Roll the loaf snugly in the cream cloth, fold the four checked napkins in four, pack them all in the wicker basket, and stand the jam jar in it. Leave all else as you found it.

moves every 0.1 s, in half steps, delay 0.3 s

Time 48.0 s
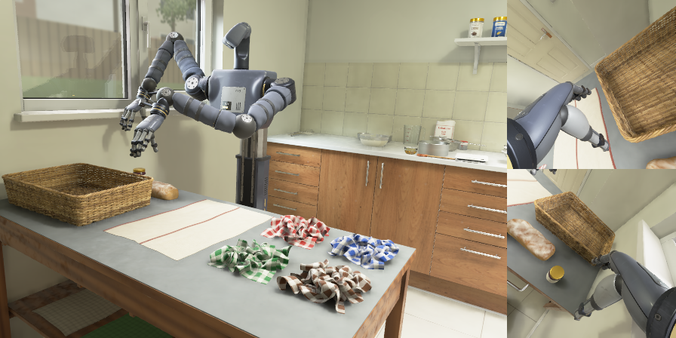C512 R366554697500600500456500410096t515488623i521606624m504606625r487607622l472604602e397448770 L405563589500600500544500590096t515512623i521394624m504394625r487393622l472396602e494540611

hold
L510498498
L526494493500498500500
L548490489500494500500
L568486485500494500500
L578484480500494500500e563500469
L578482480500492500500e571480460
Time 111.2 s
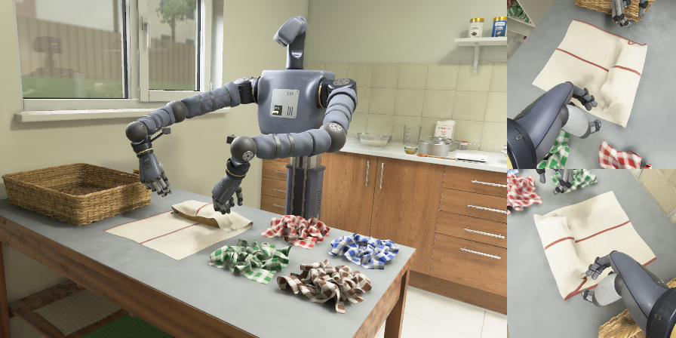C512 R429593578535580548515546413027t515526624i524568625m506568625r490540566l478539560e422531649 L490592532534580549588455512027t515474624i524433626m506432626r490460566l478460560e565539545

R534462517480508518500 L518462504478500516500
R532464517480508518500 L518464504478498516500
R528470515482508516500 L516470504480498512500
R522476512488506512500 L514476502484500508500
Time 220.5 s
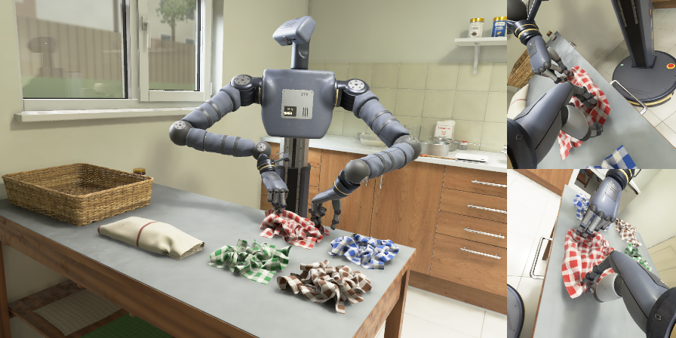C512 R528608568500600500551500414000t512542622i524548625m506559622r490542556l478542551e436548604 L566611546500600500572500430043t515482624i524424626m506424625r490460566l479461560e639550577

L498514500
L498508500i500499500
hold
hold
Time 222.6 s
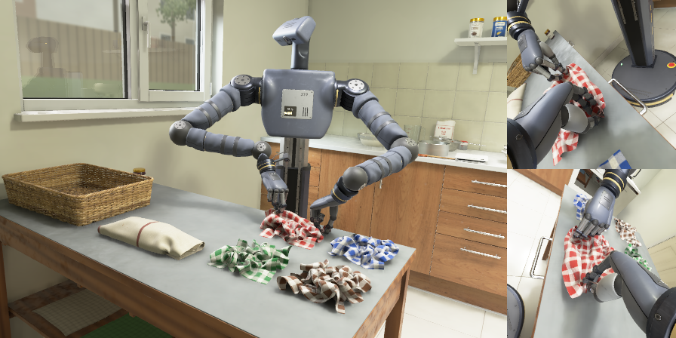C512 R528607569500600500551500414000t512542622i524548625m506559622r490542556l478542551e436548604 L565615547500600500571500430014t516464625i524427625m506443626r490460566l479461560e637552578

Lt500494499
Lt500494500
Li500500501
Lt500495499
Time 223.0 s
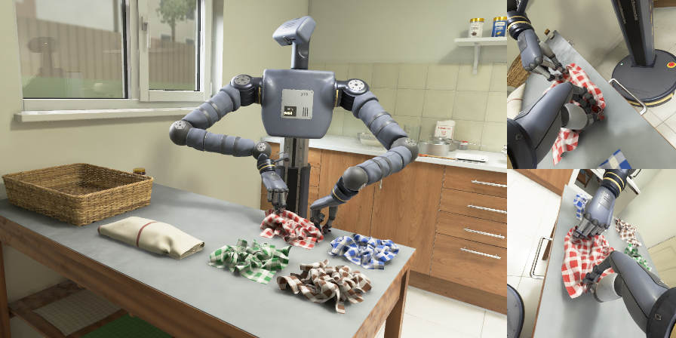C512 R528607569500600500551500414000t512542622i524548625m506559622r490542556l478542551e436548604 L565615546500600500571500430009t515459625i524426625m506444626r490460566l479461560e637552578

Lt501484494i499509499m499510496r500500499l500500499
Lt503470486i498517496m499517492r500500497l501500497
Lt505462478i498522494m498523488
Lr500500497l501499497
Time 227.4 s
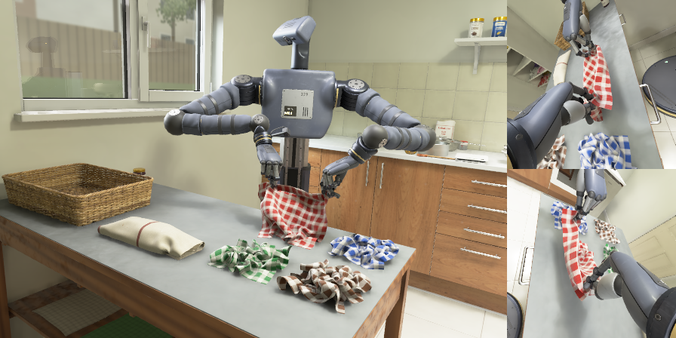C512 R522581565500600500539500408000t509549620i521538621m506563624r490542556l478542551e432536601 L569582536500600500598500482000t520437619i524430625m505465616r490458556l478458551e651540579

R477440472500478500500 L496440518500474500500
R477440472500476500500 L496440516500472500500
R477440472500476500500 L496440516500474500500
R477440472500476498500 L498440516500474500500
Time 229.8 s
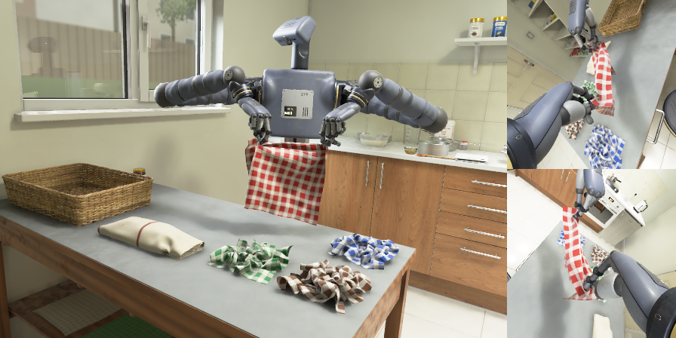C512 R508544550500600500575500434000t510550620i520538621m506563624r490542556l478542551e422513605 L567544544500600500595500533000t520437619i524430625m505465616r490458556l478458551e658524578

hold
hold
hold
hold
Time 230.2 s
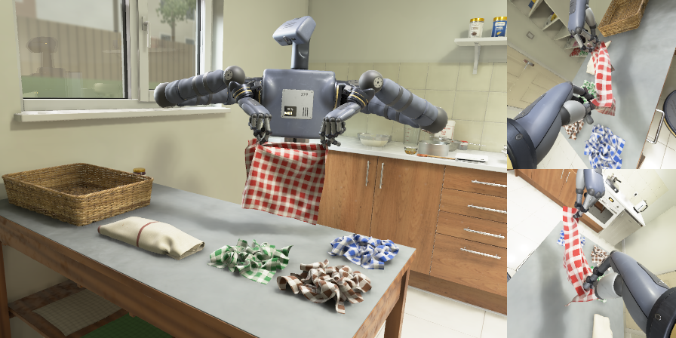C512 R508544550500600500575500434000t510550620i520538621m506563624r490542556l478542551e422513605 L567544544500600500595500533000t520437619i524430625m505465616r490458556l478458551e658524578

hold
hold
hold
hold
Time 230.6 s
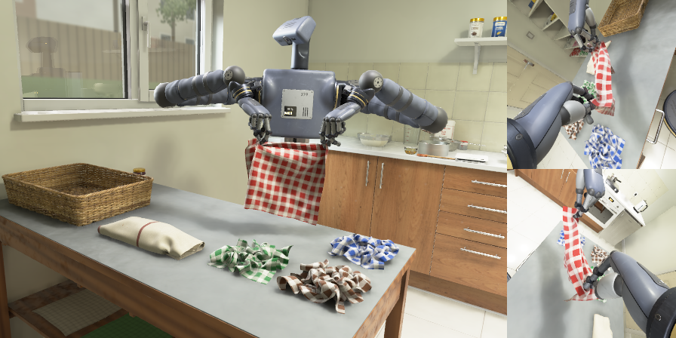C512 R508544550500600500575500434000t510550620i520538621m506563624r490542556l478542551e422513605 L567544544500600500595500533000t520437619i524430625m505465616r490458556l478458551e658524578

hold
hold
hold
hold
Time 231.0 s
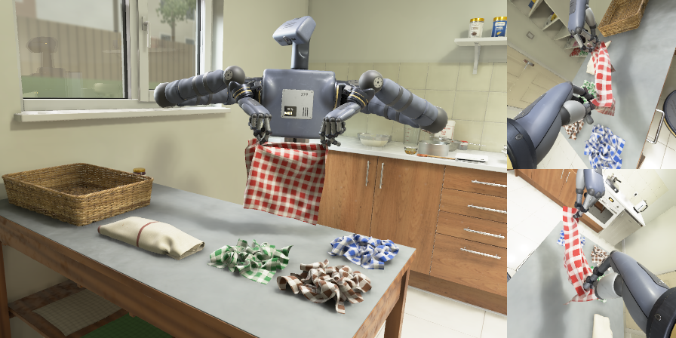C512 R508544550500600500575500434000t510550620i520538621m506563624r490542556l478542551e422513605 L567544544500600500595500533000t520437619i524430625m505465616r490458556l478458551e658524578

hold
hold
hold
hold
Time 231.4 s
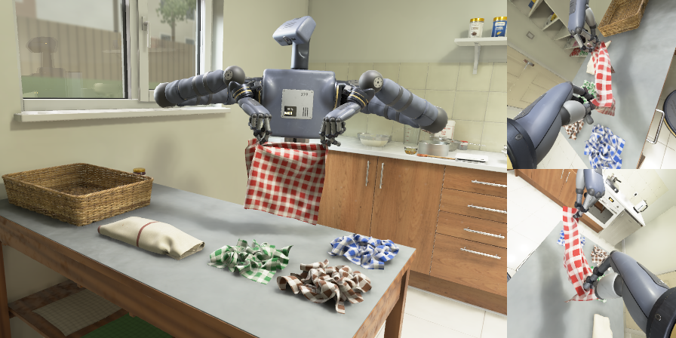C512 R508544550500600500575500434000t510550620i520538621m506563624r490542556l478542551e422513605 L567544544500600500595500533000t520437619i524430625m505465616r490458556l478458551e658524578

hold
B499500497
B498500486
L500498500 B495500471
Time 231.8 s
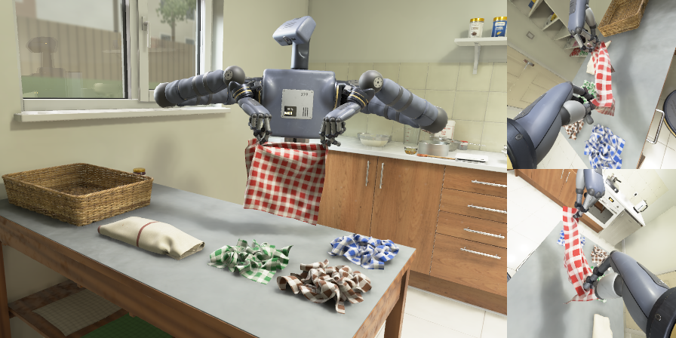C512 R508544550500600500575500434000t510550620i520538621m506563624r490542556l478542551e422513605 L567544544500600500595500533000t520437619i524430625m505465616r490458556l478458551e658524578

R496500502 B492500456
R494500504 L494498502 B490500444
B489501435
R498498504 B488501429
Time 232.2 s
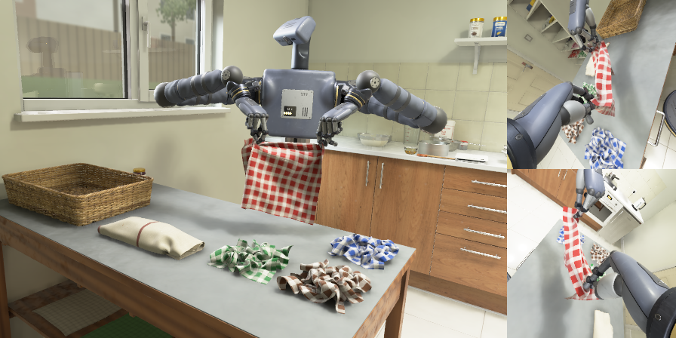C512 R505544552500600500572500431000t510550620i520538621m506563624r490542556l478542551e421513611 L563544543500600500596500529000t520437619i524430625m505465616r490458556l478458551e655524575

B487501428
B487501429
B488501433
B490501441
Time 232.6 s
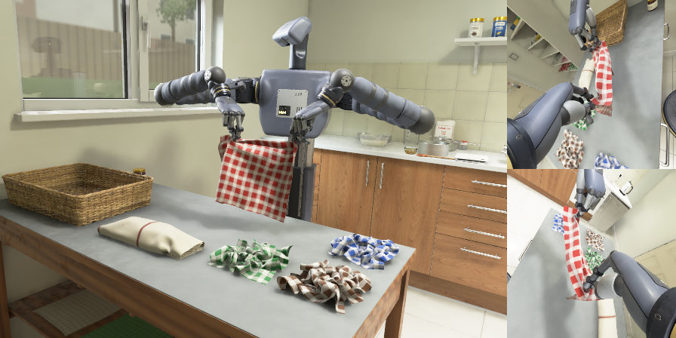C512 R488544565500600500560500420000t510550620i520538621m506563624r490542556l478542551e414513641 L544544547500600500599500513000t519436618i524430625m505465616r490458556l478458551e638524561

R500500498 B492501452
Re500492500 B494500465
R502500496 B496500480
L504500498
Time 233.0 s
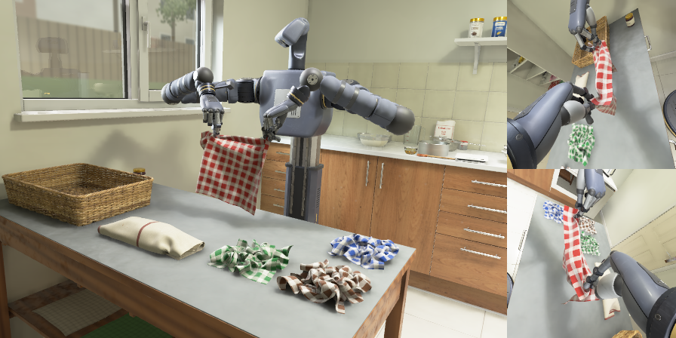C512 R469544588500600499541499409000t510550620i520538621m506563624r490542556l478542551e414513674 L519544557500600500600500490000t519436618i524430625m505465616r490458556l478458551e617524551

R504502498
L502500498
hold
hold
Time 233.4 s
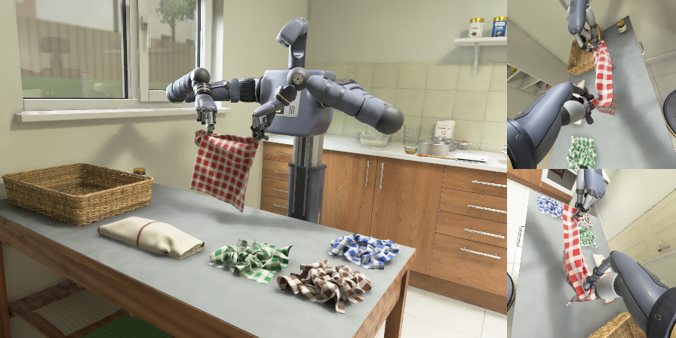C512 R464544595500600499534499406000t510550620i521538621m506563624r490542556l478542551e415512685 L512544562500600500599500483000t518436618i524430625m505465616r490458556l478458551e610523548

R500498502
hold
hold
hold
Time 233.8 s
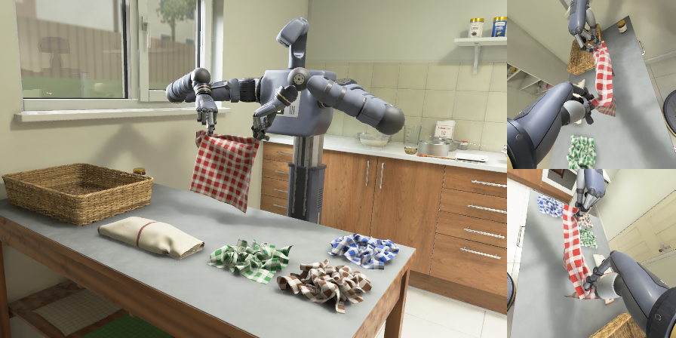C512 R464544595500600500534500406000t510550620i521538621m506563624r490542556l478542551e415512685 L513544561500600500599500483000t518436618i524430625m505465616r490458556l478458551e610523548

hold
hold
hold
hold
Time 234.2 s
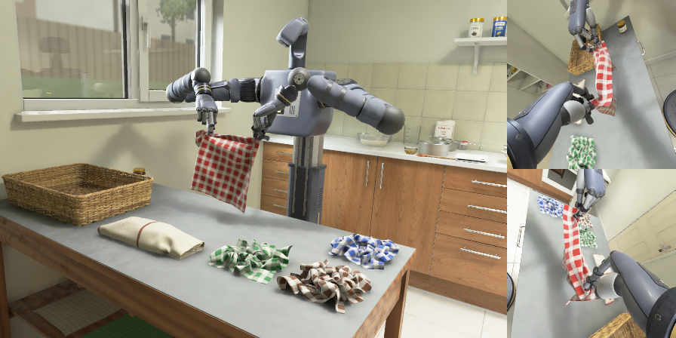C512 R465544595500600500534500406000t510550620i521538621m506563624r490542556l478542551e415512685 L513544561500600500599500483000t518436618i524430625m505465616r490458556l478458551e610523548

hold
hold
hold
hold
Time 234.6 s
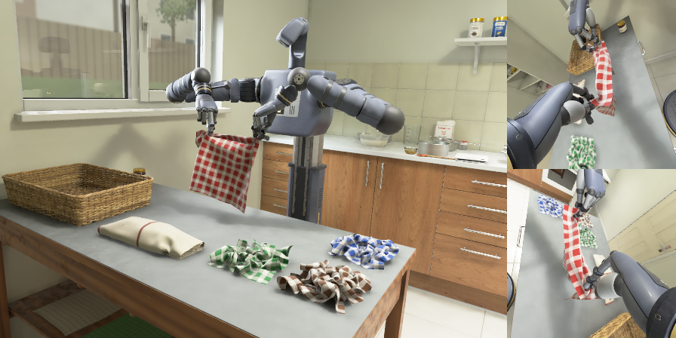C512 R465544595500600500534500406000t510550620i521538621m506563624r490542556l478542551e415512685 L513544561500600500599500483000t518436618i524430625m505465616r490458556l478458551e610523548

hold
hold
hold
hold
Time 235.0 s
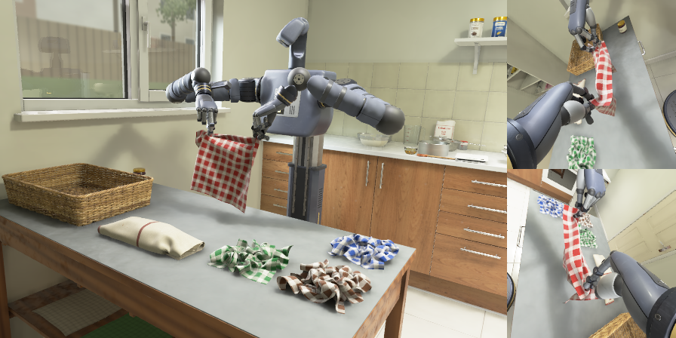C512 R465544595500600500534500406000t510550620i521538621m506563624r490542556l478542551e415512685 L513544561500600500599500483000t518436618i524430625m505465616r490458556l478458551e610523548

hold
hold
hold
hold
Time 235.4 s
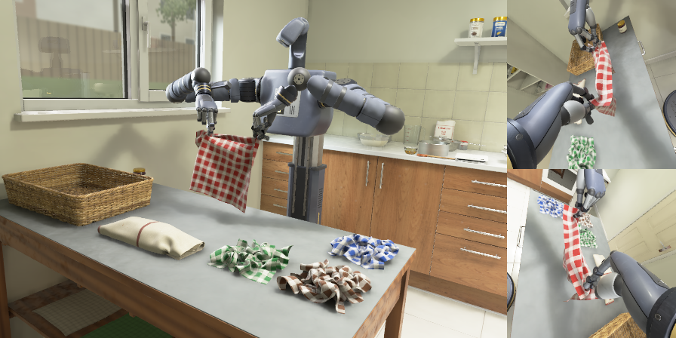C512 R465544595500600500534500406000t510550620i521538621m506563624r490542556l478542551e415512685 L513544561500600500599500483000t518436618i524430625m505465616r490458556l478458551e610523548

R502504504 L502504504
R504508508 L506508508
R508514512 L508514512
R510516514 L510516516
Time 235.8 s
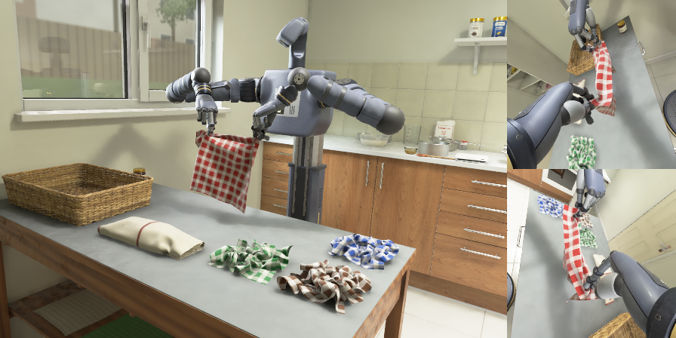C512 R465544595500600500534500406000t510550620i521538621m506563624r490542556l478542551e415512685 L513544561500600500599500483000t518436618i524430625m505465616r490458556l478458551e610523548

R510518516 L512518516
R510518514 L512518514
R506520508 L508520510
R502520502502498500500 L502522504
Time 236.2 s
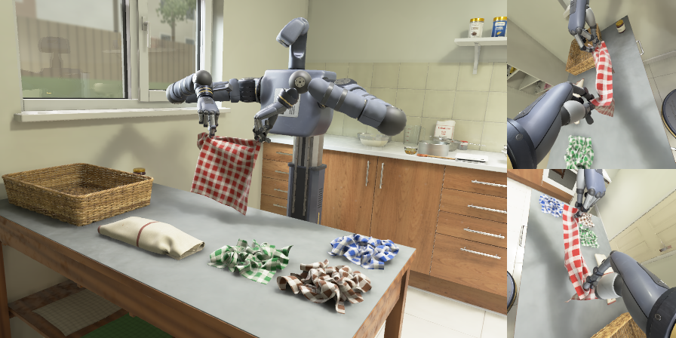C512 R466546597500600500534500406000t510550620i521538621m506563624r490542556l478542551e415513686 L514546564500600500599500483000t518436618i524430625m505465616r490458556l478458551e612525549

R496522496 L496522494
R492524488500500500500 L492522486
R488524482 L488524482
R486524478 L486524478
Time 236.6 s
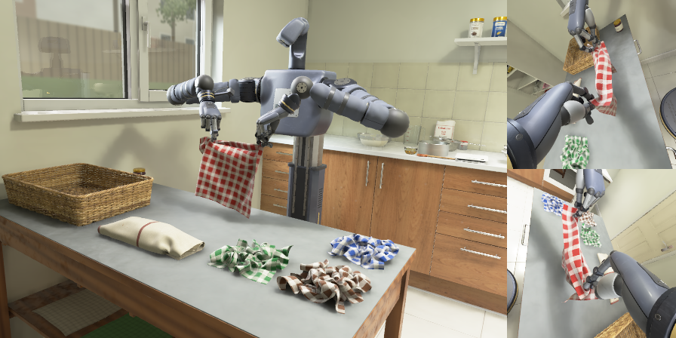C512 R467551599500600500535500406000t510550620i521538621m506563624r490542556l478542551e416515688 L516551566500600500599500483000t518436618i524430625m505465616r490458556l478458551e614526550

R483526476 L483526476
R481526472 L481528472
R481526472 L481528472
R481526472 L479526472
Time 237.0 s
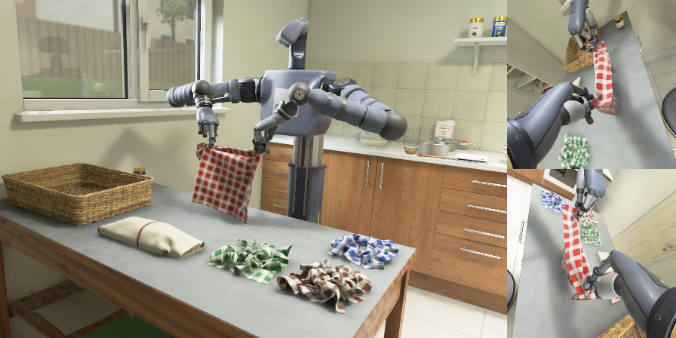C512 R465555596500600500535500406000t510550620i521538621m506563624r490542556l478542551e416517686 L514555563500600500599500483000t518436618i524430625m505465616r490458556l478458551e613528550

R479526472 L479526472
R479526472 L481526470
R481528472 L481526472
R481526472 L481526472
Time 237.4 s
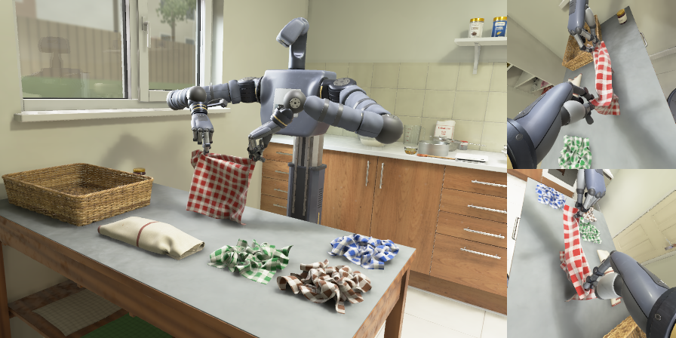C512 R461562590500600500535500406000t510550620i520538621m506563624r490542556l478542551e417520683 L509562556500600500599500483000t518436618i524430625m505465616r490458556l478458551e610531550

R481526470 L481526472
R479526472 L481526470
R481526472e504504482 L481526472
R481526472 L481526472
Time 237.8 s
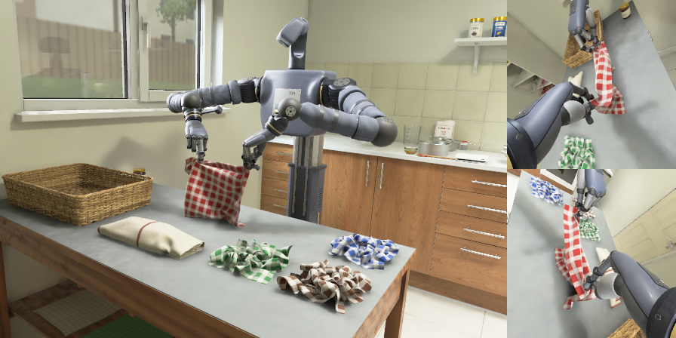C512 R457567583500600500535500406000t510550620i520538621m506563624r490542556l478542551e418523679 L505567550500600500599500483000t518436618i524430625m505465616r490458556l478458551e606534550

R481524472 L481524472
R481524474 L481524472
R481524474 L481524474
R481524474 L481524474
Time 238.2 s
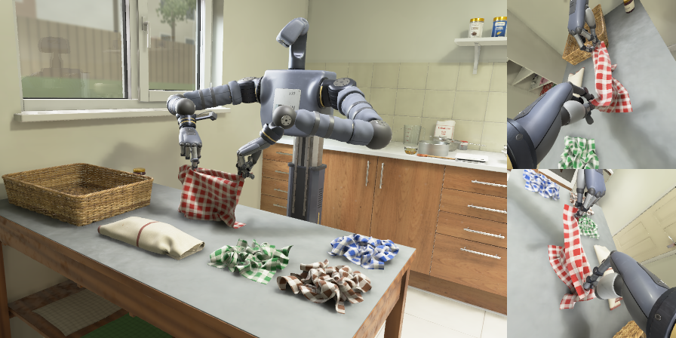C512 R452573577500600500535500406000t510550620i521538621m506563624r490542556l478542551e419525675 L501573544500600500599500483000t518436618i524430625m505465616r490458556l478458551e601536550

R481524472 L481524474
R481524472 L481524472
R481524472 L481524472
R481524474 L481524472
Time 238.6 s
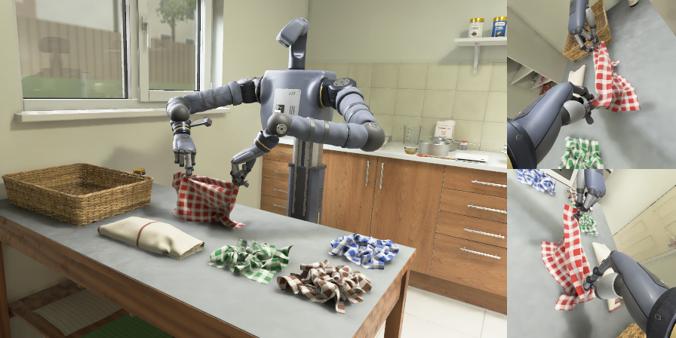C512 R448579571500600500535500406000t510550620i520538621m506563624r490542556l478542551e420527671 L497579538500600500599500483000t518436618i524430625m505465616r490458556l478458551e596538551

R481524474 L481524474
R481524474 L483524474
R481524472 L483522474e472498501
R481522472 L481522474
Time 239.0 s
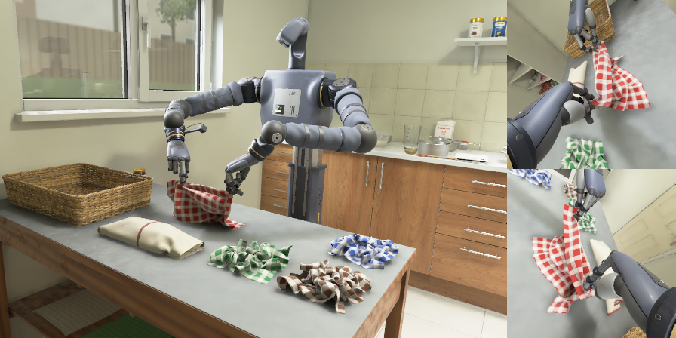C512 R444584565500600500535500406000t510550620i520538621m506563624r490542556l478542551e423530665 L493584532500600500599500483000t518436618i524430625m505465616r490458556l478458551e590540551

R486518478 L486520478
R490514486 L490514486
R494506494 L496506492
hold
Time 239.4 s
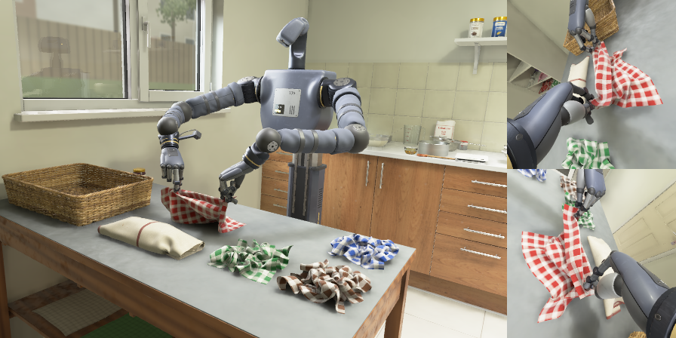C512 R440589560500600500535500406000t510550620i520538621m506563624r490542556l478542551e426532660 L489589526500600500599500483000t518436618i524430625m505465616r490458556l478458551e584540552

hold
hold
R500500500
hold
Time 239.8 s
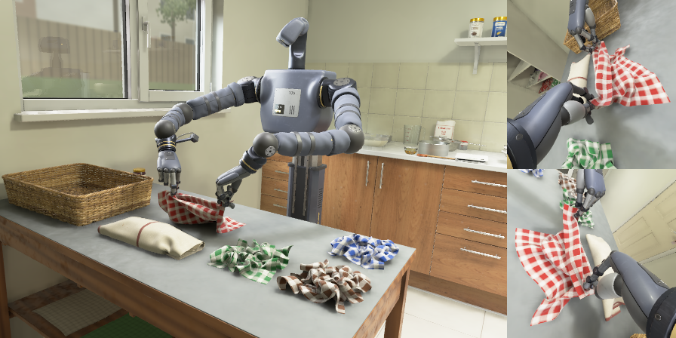C512 R439591558500600500535500406000t510550620i520538621m506563624r490542556l478542551e427533658 L487591524500600500599500483000t518436618i524430625m505465616r490458556l478458551e581540552

R502498502 L502496502
R506488508 L506488508
R508476516 L510476514
R515464526 L515464524
R519458532 L521456530
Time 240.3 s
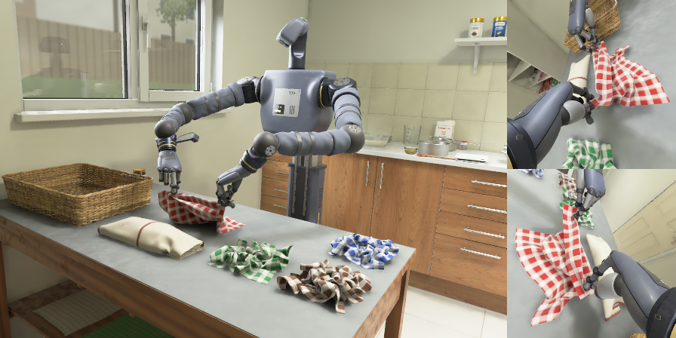C512 R439591558500600500535500406000t510550620i520538621m506563624r490542556l478542551e427533658 L488591524500600500599500483000t518436618i524430625m505465616r490458556l478458551e582540552

R521454532e481474528 L523454532
R519452532 L523454530
R519454532 L521454530
R519454532 L521452530
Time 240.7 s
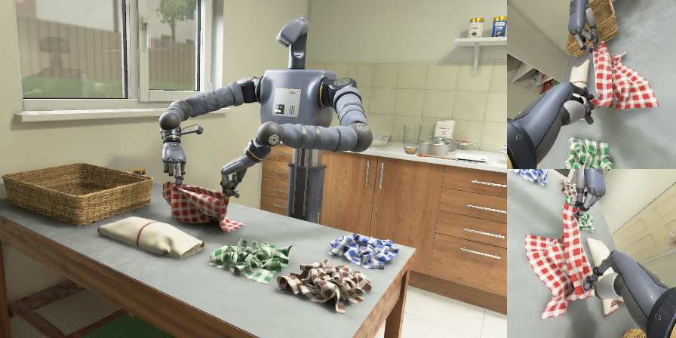C512 R442583563500600500535500406000t510550620i521538621m506563624r490542556l478542551e424530663 L491583530500600500599500483000t518436618i524430625m505465616r490458556l478458551e587539551

R519454532 L521452530
R521454532500500500500 L521454530
R521460532 L523460532
R521466534 L523466532e526480495
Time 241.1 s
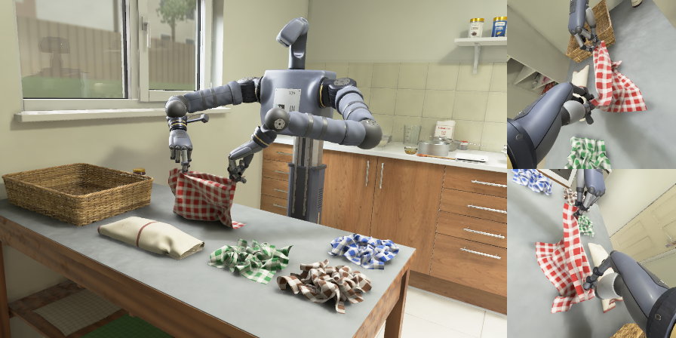C512 R446573570500600500535500406000t510550620i521538621m506563624r490542556l478542551e420525669 L496573536500600500599500484000t518436618i524430625m505465616r490458556l478458551e594536550

R521472534 L523472532500500500500
R521474532 L521476534
R523476532 L523478534
R523476534 L523478532
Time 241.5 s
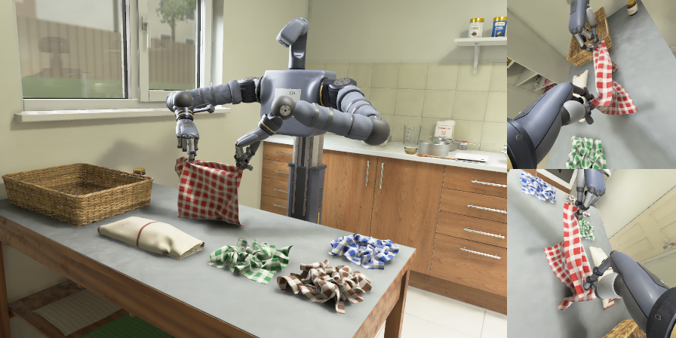C512 R451565577500600500535500406000t510550620i521538621m506563624r490542556l478542551e418522675 L501564543500600500599500484000t518436618i524430625m505465616r490458556l478458551e600532549

R523478534 L523476532
R523478532e494482520 L523476532
R523478532 L523478534
R523476534 L523478534
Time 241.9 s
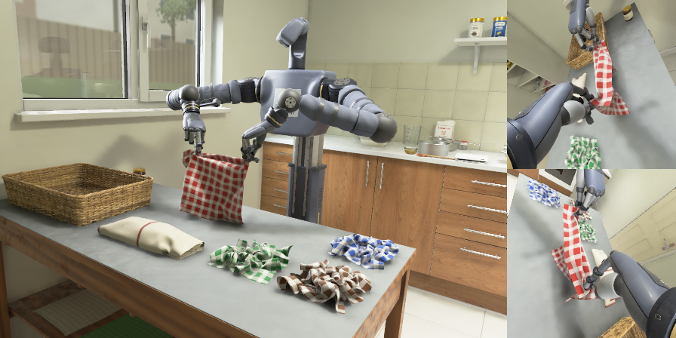C512 R456559584500600500535500406000t510550620i521538621m506563624r490542556l478542551e417520679 L505560550500600500599500484000t518436618i524430625m505465616r490458556l478458551e605530549

R523476534 L523476532
R521476534 L523476532
R523478532 L523476534
R521478530 L521478532
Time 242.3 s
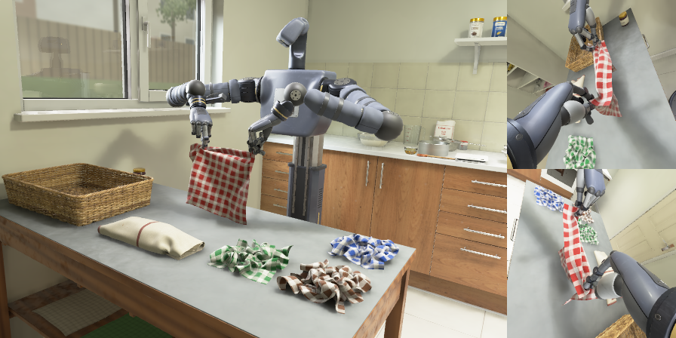C512 R461555591500600500535500406000t510550620i521538621m506563624r490542556l478542551e416517684 L510555557500600499599500484000t518436618i524430625m505465616r490458556l478458551e610528549

R517482524 L517482524
R512488516 L510488516
R504496508 L506496508
L502500502
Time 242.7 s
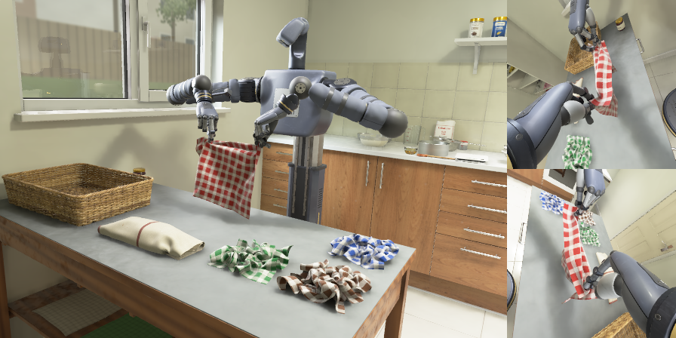C512 R465550598500600499535500406000t510550620i521538621m506563624r490542556l478542551e416515688 L515550564500600500599500484000t518436618i524430625m505465616r490458556l478458551e613526550

R500500500
hold
hold
hold
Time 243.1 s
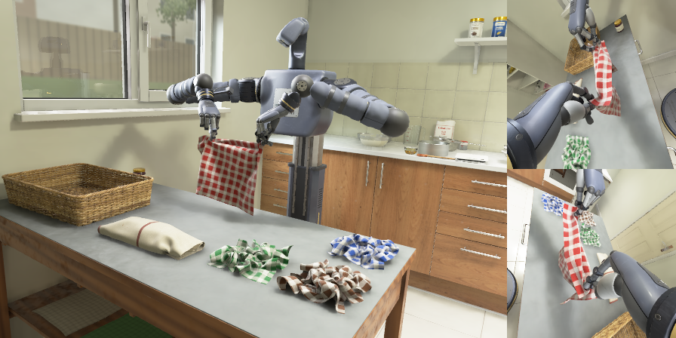C512 R466549599500600500535500406000t510550620i521538621m506563624r490542556l478542551e415514689 L516549565500600500599500484000t518436618i524430625m505465616r490458556l478458551e614525550

B496500500
B485500500
R502498504500500502500 B469500500
B455500499
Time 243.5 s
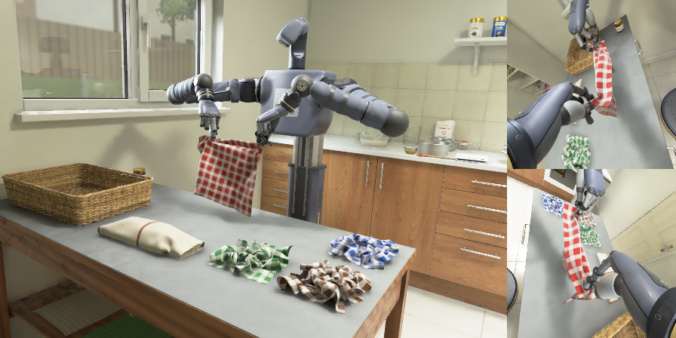C512 R466549599500600500535500406000t510550620i521538621m506563624r490542556l478542551e415514689 L516549565500600500599500484000t518436618i524430625m505465616r490458556l478458551e614525550

R508494514 B447500498
B445500498
B450500499
B461500499
